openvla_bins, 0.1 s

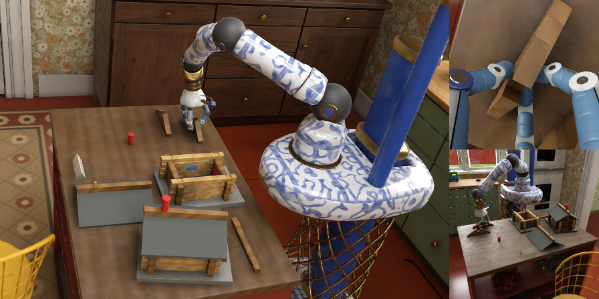R -111 -86 1932, -1 84 54, -95 16 -28, 18, tips 0 -20 146, 12 9 144, -13 10 144. Base. Camera 1077, 17 -80 -57

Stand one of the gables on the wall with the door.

129 124 125 128 128 128 6 128 128 128 128 128 128 128 128 128 128 128 128
